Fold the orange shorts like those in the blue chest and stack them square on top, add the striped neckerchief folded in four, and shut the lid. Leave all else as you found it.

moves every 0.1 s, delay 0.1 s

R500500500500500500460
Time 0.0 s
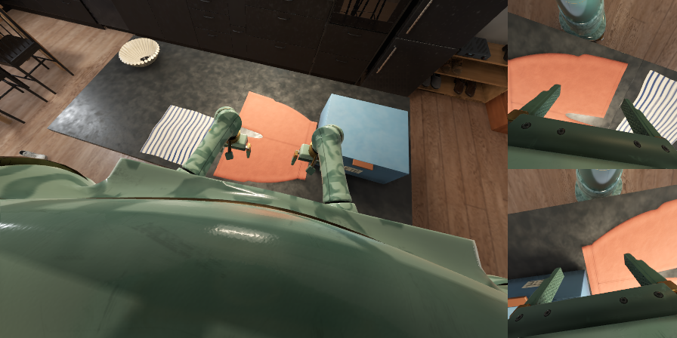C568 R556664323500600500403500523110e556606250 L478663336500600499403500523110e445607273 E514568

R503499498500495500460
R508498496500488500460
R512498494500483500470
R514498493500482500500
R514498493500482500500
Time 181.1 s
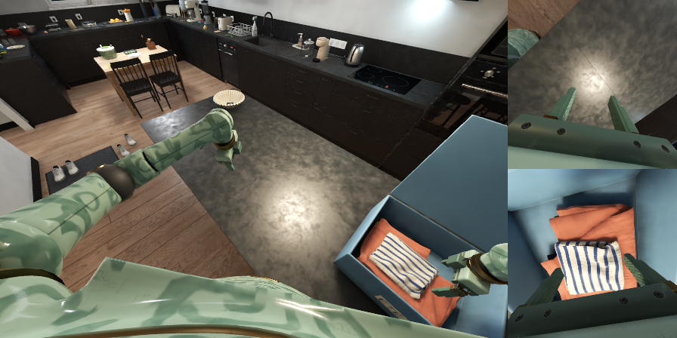C549 R654662275500600500426500433110e636558224 L479621365509596525515474595060e418578307 E510550

R500478500e499481499 L499479499e499476501
R500478500e499481498 L499478499e498475501
R500480499e499481499 L500479500e499475501
R500484499e498485500 L500484500e499477500
R499490500e498492500 L500490500e499484500
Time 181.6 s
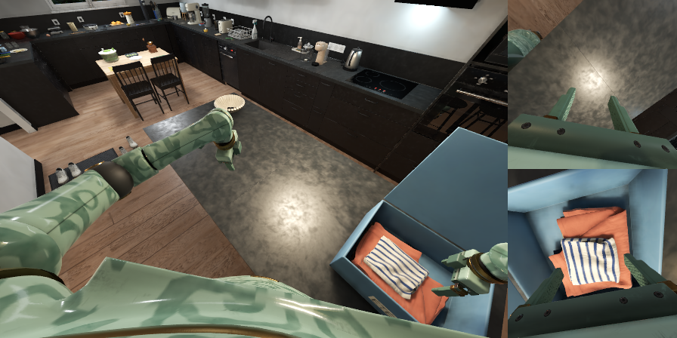C549 R654662275500600500426500433110e635559224 L480622365509596525515474595060e418576308 E510550

L499496500e499492501
hold
hold
hold
R507479508503500496460
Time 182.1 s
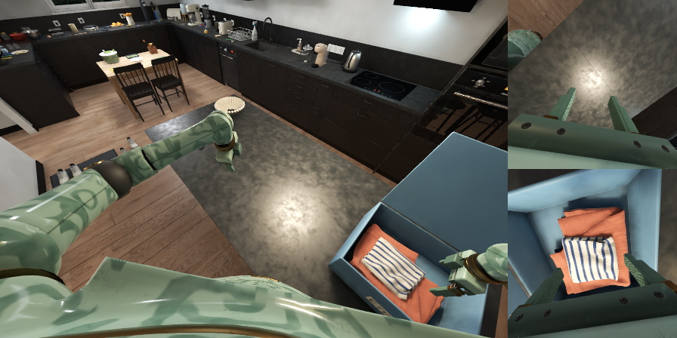C549 R653663275500600500426500433110e635560224 L479623365509596525515474595060e417576308 E510550

R512459517506500492500
R514449522508500491500
R514449522508500491500
R514449522508500491500
R515449522508500491500
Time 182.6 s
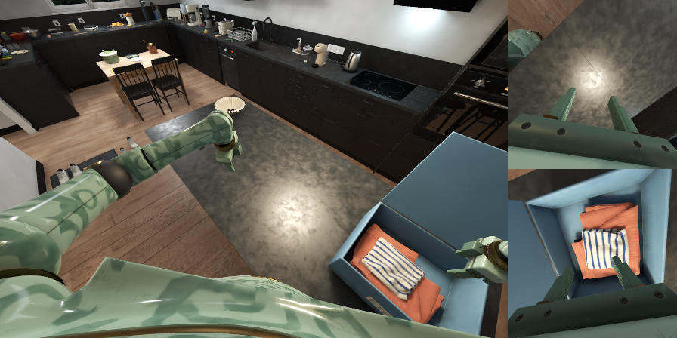C549 R659645283512599510427516434070e638548220 L479623365509596525515474595060e417576308 E510550

R515449522508500492500
R515450522508500492500
R518453522508500491500
R521456523508500491500
R522459523507500492500
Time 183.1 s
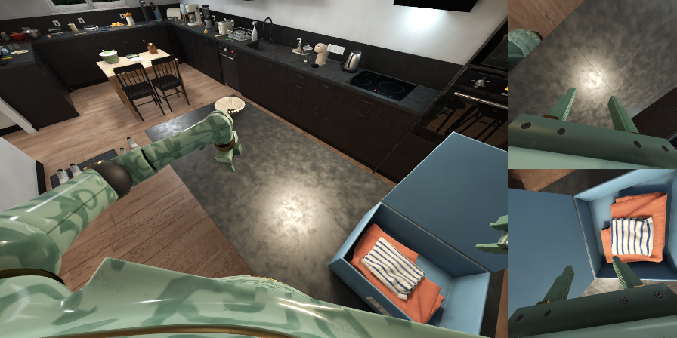C549 R667618295527593524431536438070e638536217 L479623365509596525515474595060e417576308 E510550

R523459523507500492500
R523458523507500492500
R522458523507500492500
R521459523507499492500
R523459524508499492500
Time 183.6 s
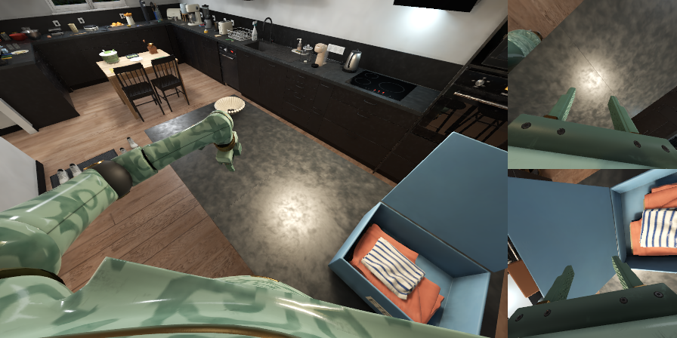C549 R680594308541584536438555444070e639537219 L479623365509596525515474595060e417576308 E510550

R527467528507500493500
R532475531505501494500
R535480534504500495500
R533482533504500495500
R519489521
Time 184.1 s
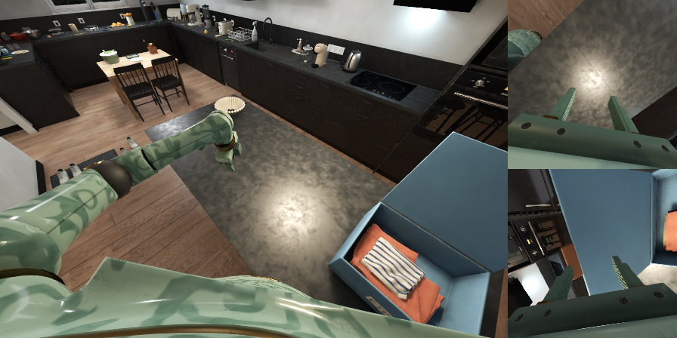C549 R696579323549575545444566450070e636550237 L479623365509596525515474595060e417576308 E510550

R506495507
hold
hold
hold
hold
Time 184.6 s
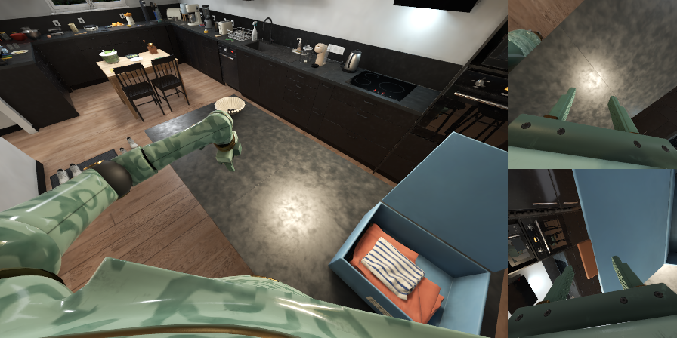C549 R699577327551573546446568451070e636551240 L479623365509596525515474595060e417576308 E510550

R500501501
hold
hold
hold
R503504503
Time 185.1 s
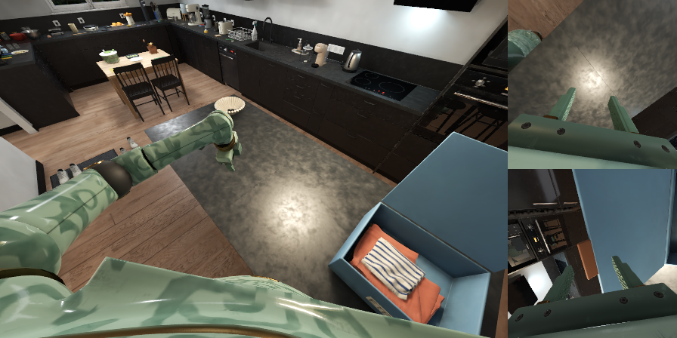C549 R699578327551573546446568451070e636551240 L479623365509596525515474595060e417576308 E510550

R507510507
R508512508
R508512508
R508511507
R507510506
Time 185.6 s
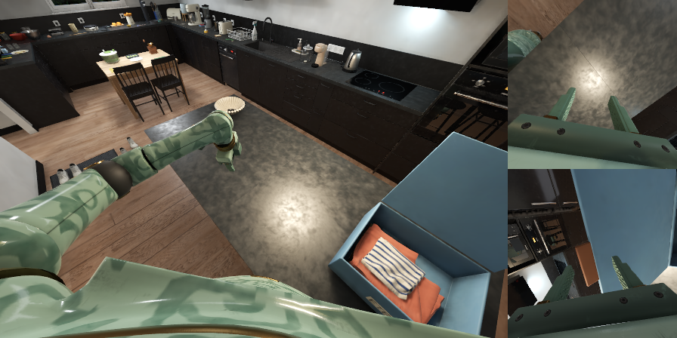C549 R703583330550573546446568451070e633553247 L479623365509596525515474595060e417576308 E510550

R505506503
R501503501500500499500
hold
R500499499
hold
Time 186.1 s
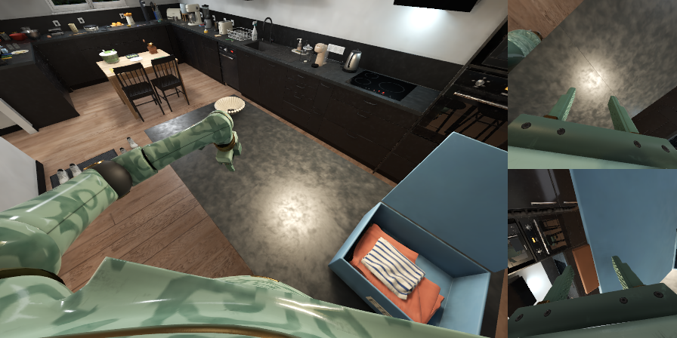C549 R704586332551573546446568451070e633554249 L479623365509596525515474595060e417576308 E510550

hold
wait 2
R500498499
R500498498
hold
hold
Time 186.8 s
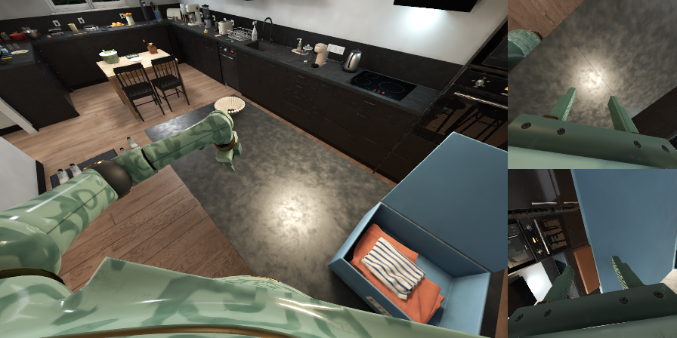C549 R705585332551573546446568451070e633554249 L479623365509596525515474595060e417576308 E510550

hold
R499499500500500500482
hold
hold
hold
R498499497
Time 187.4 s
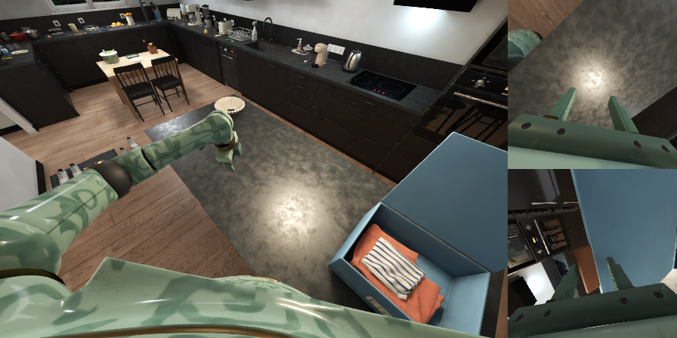C549 R704585332551573545446568451052e633554249 L479623365509596525515474595060e417576308 E510550

R494498494
R490498491
R487497489
R486498487
R484499486
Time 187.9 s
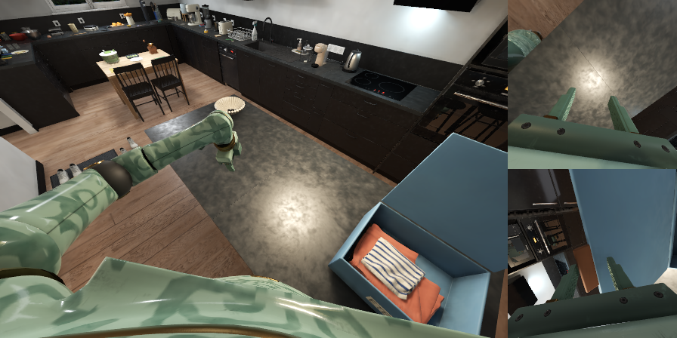C549 R700584328551572546446569451052e635553242 L479623365509596525515474595060e417576308 E510550

R483500485
R483500485
R484501484
R484501485
R484501485500500501500
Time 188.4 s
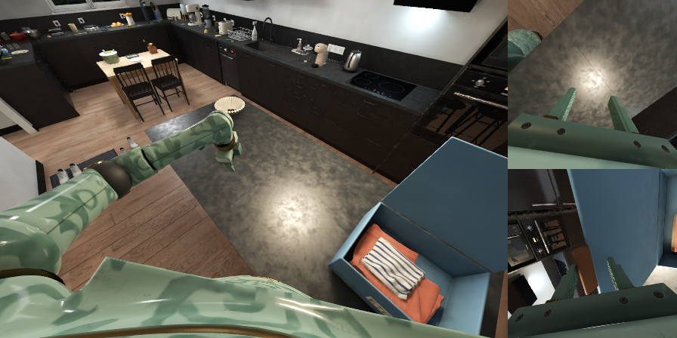C549 R692583320552572546447569451052e638548229 L479623365509596525515474595060e417576308 E510550

R483501485501500500500
R482502484501500499500
R480502482501500499500
R478503480501499498500
R478504479502499498500
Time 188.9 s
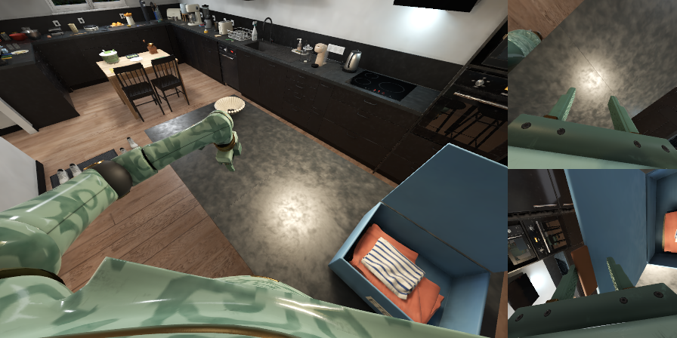C549 R682584312553571547448571453052e638534217 L479623365509596525515474595060e417576308 E510550

R482504484502500498500
R491502492
hold
R501500500
hold
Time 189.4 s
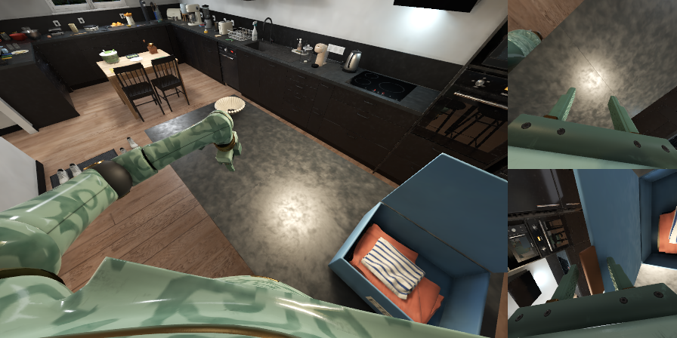C549 R677585307555568549450573454052e637523212 L479623365509596525515474595060e417576308 E510550

hold
R489501490502500498500e497492492
R478505480503500497500e494483485
R472508475504500497500e493483484
R472509475504500496500
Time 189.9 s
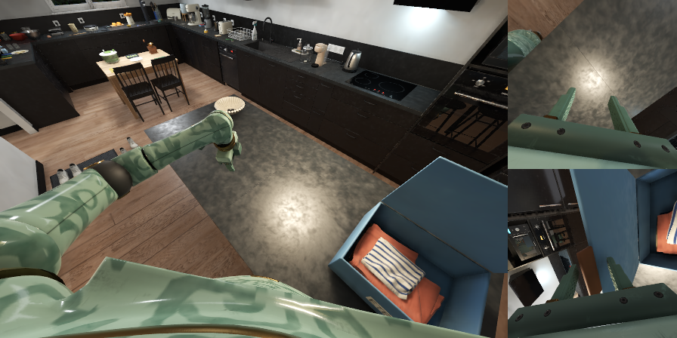C549 R671587301557565550452576456052e635520209 L479623365509596525515474595060e417576308 E510550

R471512474503500496500
R470515473503500496500
R470519473504500496500
R471521474504500496500
R472523475504500496500
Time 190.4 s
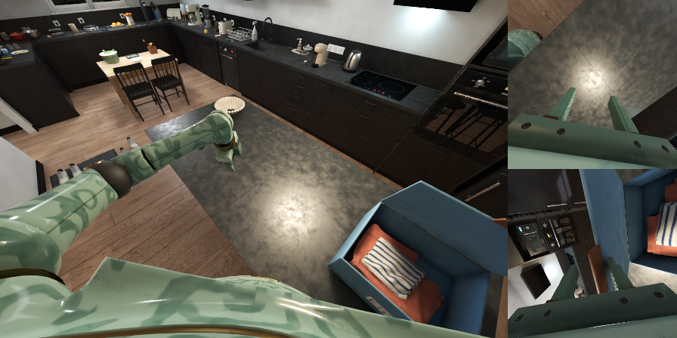C549 R656595287561557555458582462052e633516203 L479623365509596525515474595060e417576308 E510550

R473525475504500495500
R474527477503500496500
R475529478502500497500
R477532479502500498500
R478533480502500498500
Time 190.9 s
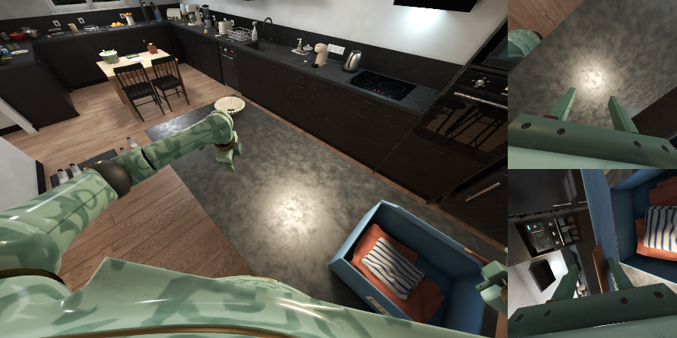C549 R642609275565549558464587467052e636525206 L479623365509596525515474595060e417576308 E510550

R480534481501500498500
R481535482501500498500
R482537483501500498500
R484538485
R485539486501500499500
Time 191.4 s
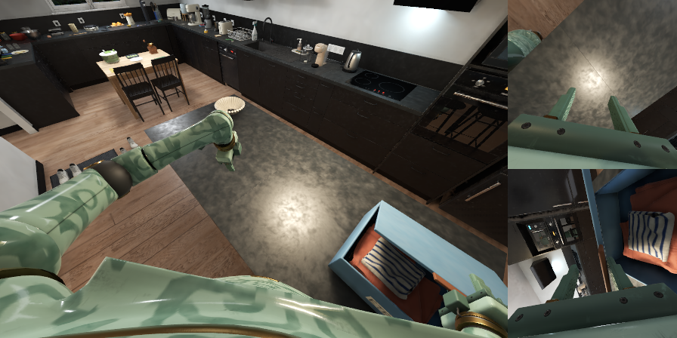C549 R631628266566545560467589469052e638544214 L479623365509596525515474595060e417576308 E510550

R486539487
R487534488
R487529488500500499500
R487526488502500497500
R487526488503500496500
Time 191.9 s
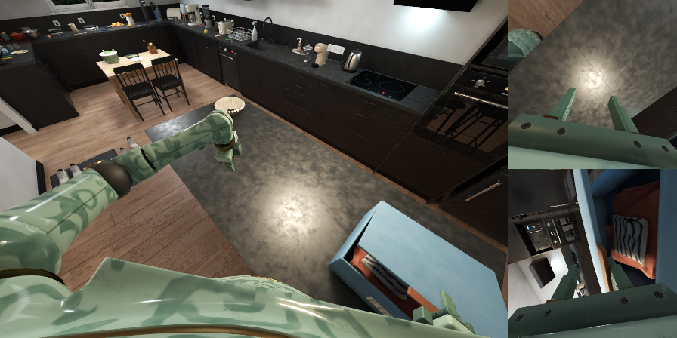C549 R625646259567542561469591471052e633564219 L479623365509596525515474595060e417576308 E510550

R487526488504500495500e481535502
R488527489504500495500
R491525493504500496500
R495523495503501497500
R498519497502501497500
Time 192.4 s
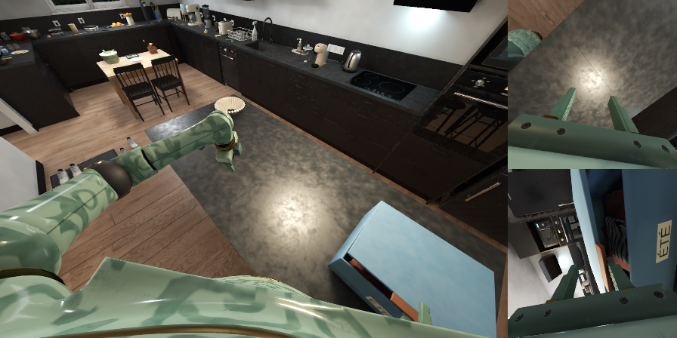C549 R619660255570532564477595478052e623582219 L479623365509596525515474595060e417576308 E510550

R499516498502500498500
R499513499
R499512499501500499500
R499513500501500498500
R499514500501500498500
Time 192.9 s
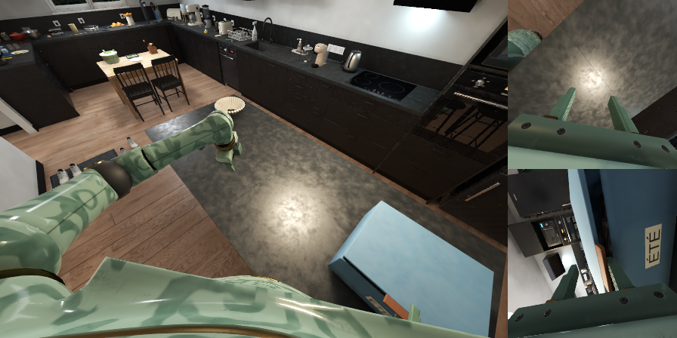C549 R619668254571527565480596482052e617590218 L479623365509596525515474595060e417576308 E510550

R500512500
R500510500
R500509500e494506505
R500510500e493506506
hold
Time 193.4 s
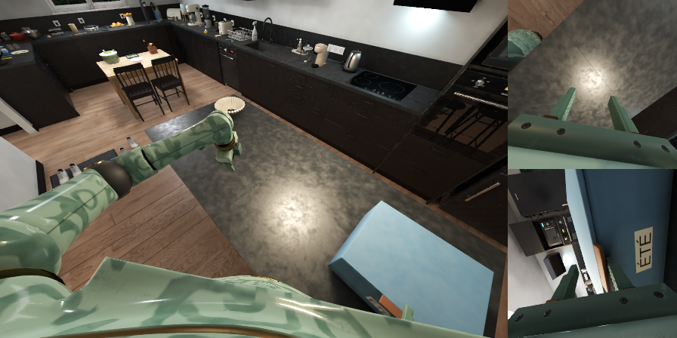C549 R619675254572525565481597483052e612595219 L479623365509596525515474595060e417576308 E510550

hold
R499500499
hold
R498500498500500500540
R490499491500500500540
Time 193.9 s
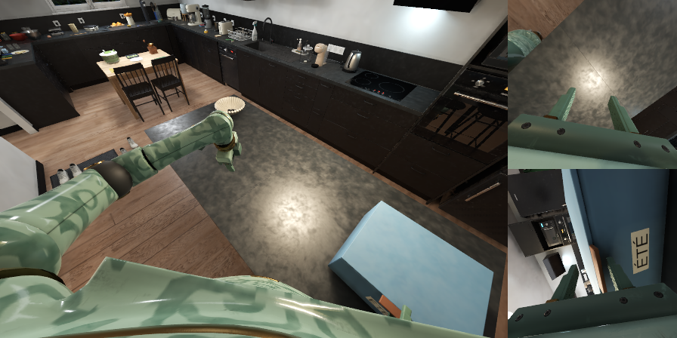C549 R619676254572526565481597482052e610596220 L479623365509596525515474595060e417576308 E510550

R480498482500500501540
R474498476500500501523
R473498476
R473498476499500500500
R476498478
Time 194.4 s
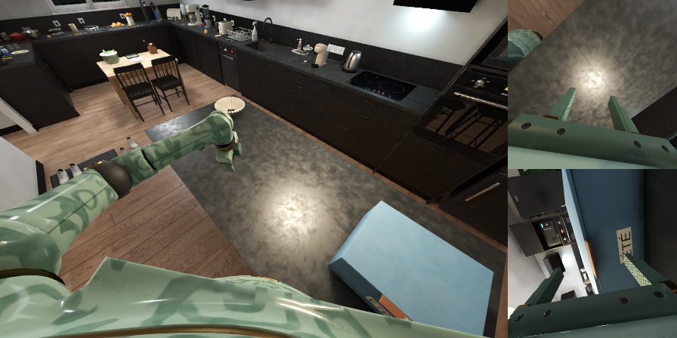C549 R608675244572527565480596482110e606598214 L479623365509596525515474595060e417576308 E510550

R485499486
R495499495
hold
hold
hold
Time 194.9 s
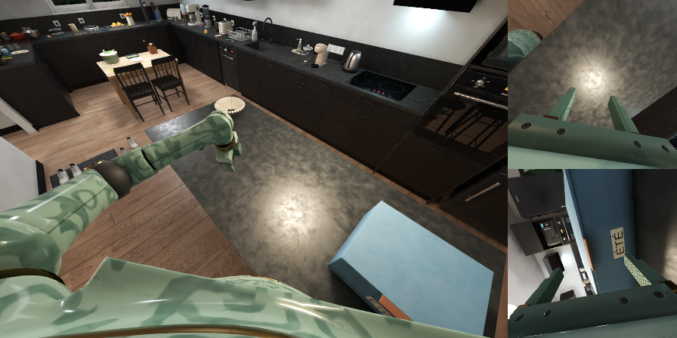C549 R602675239572527564480596481110e603600209 L479623365509596525515474595060e417576308 E510550

R500500500
hold
R500501500
hold
hold
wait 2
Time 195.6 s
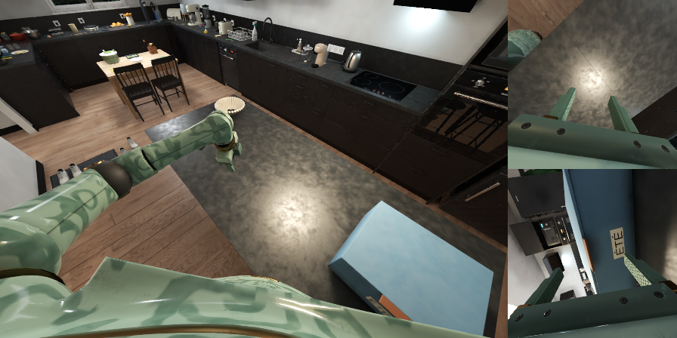C549 R603675239572527564480596481110e603600209 L479623365509596525515474595060e417576308 E510550

hold
hold
hold
hold
hold
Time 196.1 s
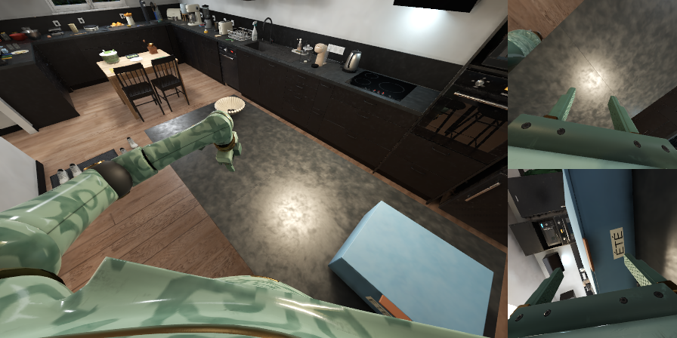C549 R602675239572527564480596481110e603600209 L479623365509596525515474595060e417576308 E510550

done
